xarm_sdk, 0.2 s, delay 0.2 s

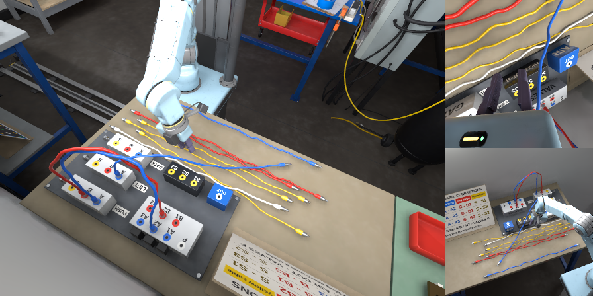R 509 296 99, -4 38 -92, 15 91 37, 29. Camera 833 500 665, -54 -17 -82, -43 90 9
arm.set_servo_cartesian([508.9, 296.4, 99.1, 157.9, -5.2, 172.7])
arm.set_gripper_position(341)

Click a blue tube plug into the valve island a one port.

arm.set_servo_cartesian([477.8, 362.2, 90.8, 157.9, -19.6, 162.4])
arm.set_gripper_position(376)
